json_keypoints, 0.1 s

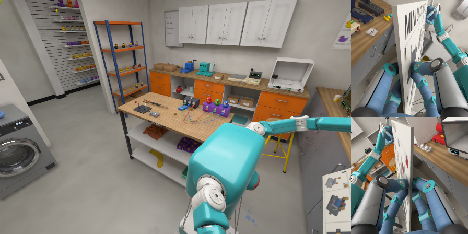R 501 -186 387, 14 97 -20, 26 -23 -94, 0, tips 0 -9 119, 5 0 123, 0 5 124, -11 0 120. L 499 188 383, 13 -97 -21, -25 -24 94, 0, tips 0 9 119, 5 0 123, 0 -4 124, -11 0 120. Base. Camera 149 -577 806, -55 65 -52, 76 65 -1
{"right": {"points": [484.2, -302.5, 410.6, 498.6, -183.8, 396.3, 503.8, -188.4, 377.4], "thumb": [0.0, -8.6, 118.6], "index": [5.4, 0.0, 122.8], "middle": [0.0, 4.8, 123.6], "ring": [-10.7, 0.0, 119.9]}, "left": {"points": [482.5, 304.2, 408.1, 496.0, 185.6, 392.2, 501.1, 190.4, 373.5], "thumb": [0.0, 8.8, 118.9], "index": [5.5, 0.0, 122.7], "middle": [0.0, -4.5, 123.9], "ring": [-10.7, 0.0, 120.1]}, "base": [0.0, 0.0, 0.000]}

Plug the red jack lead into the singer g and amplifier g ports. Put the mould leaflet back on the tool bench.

{"right": {"points": [483.5, -301.0, 411.2, 498.6, -182.5, 396.5, 503.8, -187.1, 377.8], "thumb": [0.0, 5.4, 109.6], "index": [-35.6, 2.0, 69.8], "middle": [-1.0, -38.2, 66.6], "ring": [24.3, 4.0, 85.9]}, "left": {"points": [482.3, 305.3, 408.0, 496.4, 186.9, 391.6, 501.4, 191.8, 372.8], "thumb": [-1.0, -4.2, 110.9], "index": [-34.5, -2.0, 70.7], "middle": [-1.0, 38.5, 63.9], "ring": [24.3, -5.0, 86.1]}, "base": [-34.0, -4.9, 0.071]}
